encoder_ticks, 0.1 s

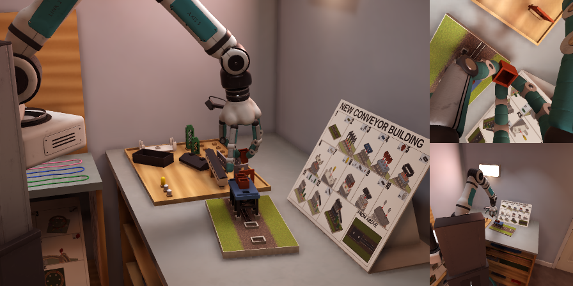R joints 46 31 107 8 36 10, 454 -380 141, 14 -3 -99, 45 -89 9, 20, tips 0 -18 147, 98 -32 140, 12 16 147, -9 12 147, -101 -33 139. Torso joints 763. Base. Camera -912 -1141 661, 81 50 -30, 52 -85 -2
2572,2398,3263,2138,2453,2165,20,0,-18,147,98,-32,140,12,16,147,-9,12,147,-101,-33,139,763,0,0,2048

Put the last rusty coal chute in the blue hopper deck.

2650,2378,3288,2147,2454,2109,5,0,-13,145,98,-31,140,9,10,144,-8,11,147,-101,-33,139,763,0,0,2048
